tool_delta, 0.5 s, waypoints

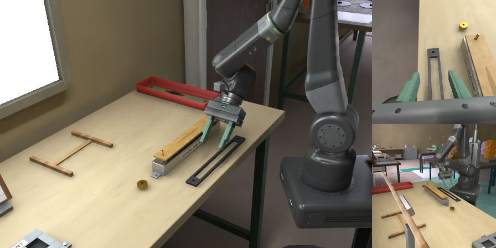R 62 624 998, -41 70 -59, -82 -1 57, 52. Base. Camera 705, -1 49 87, 100 3 0

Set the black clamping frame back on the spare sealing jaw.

R455500546500500500500 B500500500
